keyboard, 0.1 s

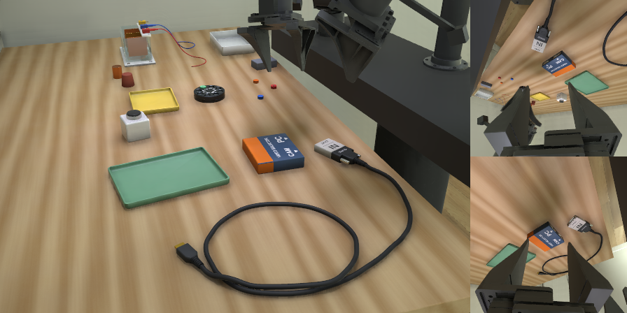R 90 333 961, 1 94 -35, 90 -16 -40, 64. L 189 277 792, -37 87 33, -41 17 -90, 64. Camera 1230, -1 48 88, 100 2 0

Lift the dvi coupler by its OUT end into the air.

R> d4 f3 s3 k2 q4 L> d3 f3 s1 i1 e3 j2
